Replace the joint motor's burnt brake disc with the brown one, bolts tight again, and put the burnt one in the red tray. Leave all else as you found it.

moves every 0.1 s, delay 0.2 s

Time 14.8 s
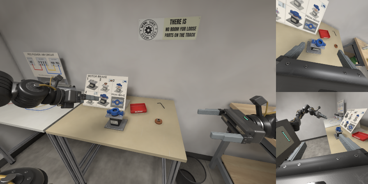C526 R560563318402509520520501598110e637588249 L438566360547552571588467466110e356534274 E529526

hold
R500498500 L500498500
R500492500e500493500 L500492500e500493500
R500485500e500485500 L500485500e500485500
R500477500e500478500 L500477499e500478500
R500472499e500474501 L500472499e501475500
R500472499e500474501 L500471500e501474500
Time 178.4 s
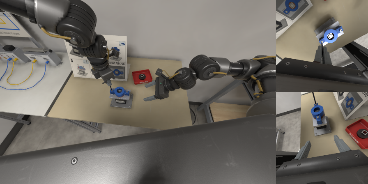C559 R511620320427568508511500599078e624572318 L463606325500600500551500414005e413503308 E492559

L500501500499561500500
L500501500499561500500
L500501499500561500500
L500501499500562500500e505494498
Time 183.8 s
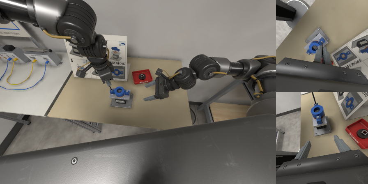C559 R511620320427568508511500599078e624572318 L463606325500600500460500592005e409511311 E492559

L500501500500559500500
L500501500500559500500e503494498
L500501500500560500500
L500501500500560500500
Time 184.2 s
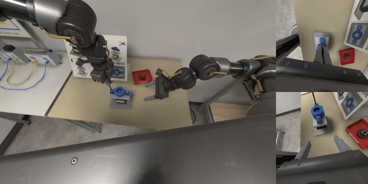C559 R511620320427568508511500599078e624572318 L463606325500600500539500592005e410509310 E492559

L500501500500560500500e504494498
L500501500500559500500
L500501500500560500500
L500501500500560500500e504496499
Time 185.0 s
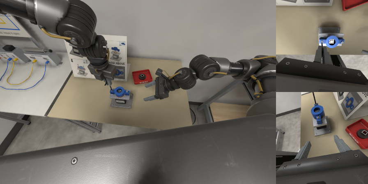C559 R511620320427568508511500599078e624572318 L463606325500600500591500459005e412505309 E492559

L500501500500560500500e505494498
L500501500500560500500
L500501500500560500500
L500502500500559500500e505494498
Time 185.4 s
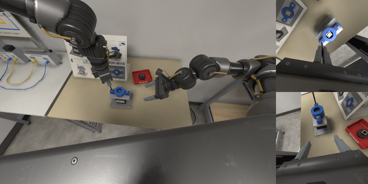C559 R511620320427568508511500599078e624572318 L463606325500600500534500406005e414502308 E492559

L500502500499560500500
L500502499499557500500
L500502499499539500500
hold
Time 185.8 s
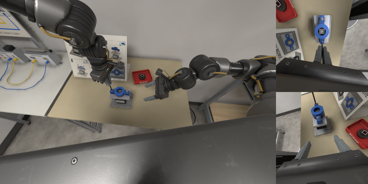C559 R511620320427568508511500599078e624572318 L463606325500600500457500410005e416500307 E492559

hold
hold
L501501499499484500500
L501501499499468500500e500502501
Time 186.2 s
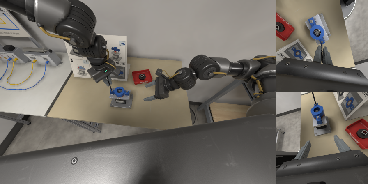C559 R511620320427568508511500599078e624572318 L463606325500600500430500429008e416499306 E492559

L500501499500458500500
L500500499500459500500
L500497500500472500500
L500494500499483500500
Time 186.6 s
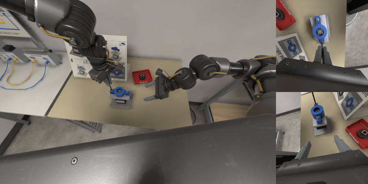C559 R511620320427568508511500599078e624572317 L463606325500600500457500410005e415499306 E492559

L500491501500475500500
L501488500500457501500
L503486500501444501500e499495497
L505486499501440500500e501495497
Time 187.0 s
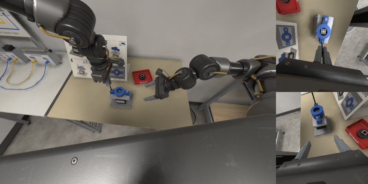C559 R511620320427568508511500599078e624572317 L463605325501600499489499401005e414500306 E492559

L509486499501441500500e503495498
L511494497500441500500e505503503
L514501498499441500500e510508507
L516501499499441500500e512507507
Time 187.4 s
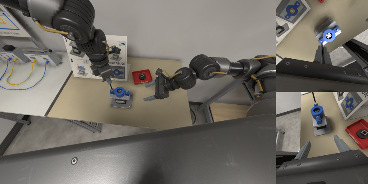C559 R511620320427568508511500599078e624572318 L465601325500600501561500421005e414499306 E492559

L518501498500441500500e514507507
L520500497500442500500e515507507
L521500497500442500500e515508507
L520500497500441500500e516508507
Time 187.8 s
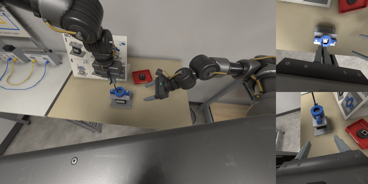C559 R511620320427568508511500599078e624572317 L471601324500600500599500488005e418502308 E492559

L519500498500441500500e515508506
L518500498500441500500e514508506
L516501498500441500500e513509506
L514501497500441500500e511509506
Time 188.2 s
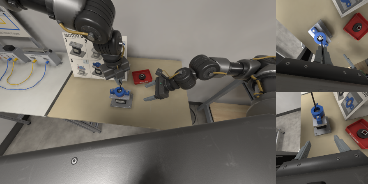C559 R511620320427568508511500599078e624572318 L478601324500600500579500562005e424505311 E492559

L510502498500441500500e507510506
L507502499500441500500e505510505
L503503500500441500500e502510504
L501503499500444500500
